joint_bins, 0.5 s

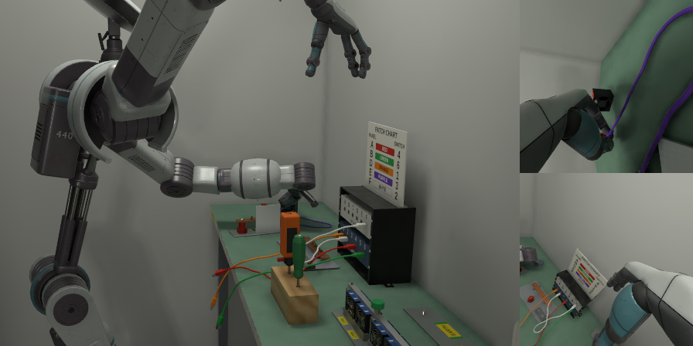R joints 20 122 22 123 108 -66 43, 500 -334 1457, 0 0 -100, 100 0 0, 119, tips 21 -14 152, 30 130 154, 6 130 155. L joints 61 23 -51 74 -9 -113 41, 765 331 919, -41 59 -69, -80 -60 -3, 0, tips 21 -44 153, 24 -72 155, 9 -54 87. Torso joints 543. Base. Camera -346 -1419 1470, 50 85 -19, 86 -50 2

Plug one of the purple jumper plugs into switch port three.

128 128 128 128 128 128 128 255 128 128 128 128 128 128 128 128 128 130 129 128 131 127 125 125 0 128 130 129 128 126 129 128 127 124 128 128 128 128
